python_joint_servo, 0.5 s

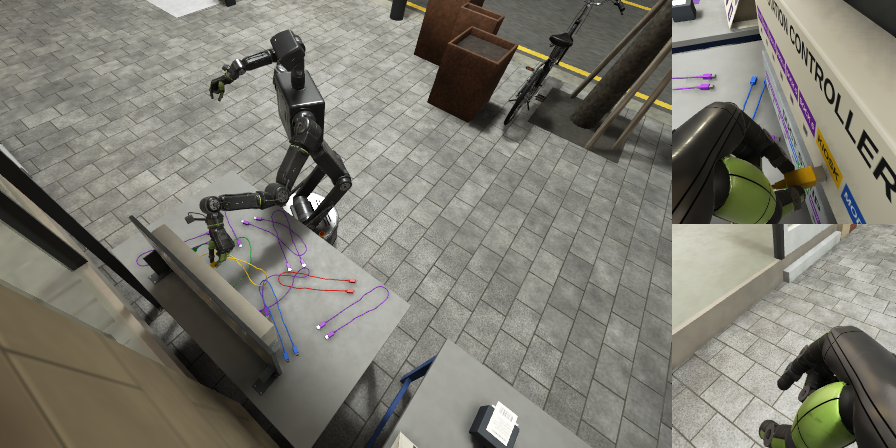R joints 104 112 -114 123 60 -36 78, 396 -449 184, 40 46 -79, 75 -67 -1, 18, tips 15 23 125, 15 69 125, 6 44 74, -10 40 66, -21 39 60. L joints 49 39 -4 65 -15 -95 107, 544 646 208, 45 31 -84, 54 -84 -1, 4, tips 16 -33 124, 16 -58 126, 7 -45 62, -10 -43 56, -22 -42 50. Torso joints 459. Base. Camera 373 1298 1310, -25 -51 -82, -94 34 8
right.servo_j([1.817, 1.955, -1.981, 2.143, 1.052, -0.637, 1.360])
right.gripper.move(0.018)
right.move_thumb(0.015, 0.023, 0.125)
right.move_index(0.015, 0.069, 0.125)
right.move_middle(0.006, 0.044, 0.074)
right.move_ring(-0.010, 0.040, 0.066)
right.move_little(-0.021, 0.039, 0.060)
left.servo_j([0.859, 0.680, -0.077, 1.126, -0.260, -1.665, 1.866])
left.gripper.move(0.004)
left.move_thumb(0.016, -0.033, 0.124)
left.move_index(0.016, -0.058, 0.126)
left.move_middle(0.007, -0.045, 0.062)
left.move_ring(-0.010, -0.043, 0.056)
left.move_little(-0.022, -0.042, 0.050)
torso.move(0.459)
base.move(0.000, 0.000, 0.000)

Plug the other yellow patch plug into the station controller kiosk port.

right.servo_j([1.817, 1.953, -1.982, 2.143, 1.050, -0.637, 1.362])
right.move_thumb(0.015, 0.023, 0.124)
right.move_index(0.015, 0.070, 0.125)
right.move_middle(0.006, 0.044, 0.073)
right.move_little(-0.021, 0.039, 0.059)
left.servo_j([0.888, 0.673, -0.080, 1.082, -0.261, -1.643, 1.868])
left.gripper.move(0.000)
left.move_thumb(0.020, -0.062, 0.112)
left.move_index(0.022, -0.030, 0.112)
left.move_middle(0.006, -0.045, 0.062)
left.move_little(-0.021, -0.041, 0.051)
